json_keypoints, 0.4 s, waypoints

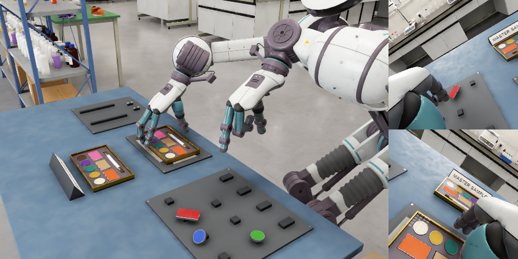R 750 131 41, 0 0 -100, 91 41 0, 119, tips 22 -14 151, 30 130 154, 6 130 154. L 579 372 142, 0 1 -100, -84 -54 -1, 85, tips 21 14 151, 21 -129 153, 8 -54 93. Camera 834 1114 554, -15 -88 -45, -98 17 0
{"right": {"points": [750.8, 131.3, 160.6, 687.1, 102.3, 40.9, 813.8, 159.4, 40.3], "thumb": [21.9, -14.3, 151.5], "index": [30.2, 129.6, 153.6], "middle": [5.7, 130.1, 154.3]}, "left": {"points": [578.9, 370.7, 262.1, 535.2, 343.8, 141.7, 623.8, 400.1, 142.6], "thumb": [21.2, 13.9, 151.5], "index": [21.2, -129.0, 152.6], "middle": [8.5, -53.9, 92.9]}}

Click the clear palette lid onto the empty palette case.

{"right": {"points": [750.1, 130.3, 162.8, 686.6, 102.0, 42.8, 813.3, 159.1, 42.8], "thumb": [22.0, -14.8, 151.8], "index": [30.3, 129.5, 153.7], "middle": [5.7, 129.8, 154.3]}, "left": {"points": [579.0, 370.4, 262.2, 535.3, 343.5, 141.7, 623.9, 399.8, 142.7], "thumb": [21.3, 13.9, 151.5], "index": [21.3, -128.6, 153.0], "middle": [8.5, -53.9, 93.0]}}
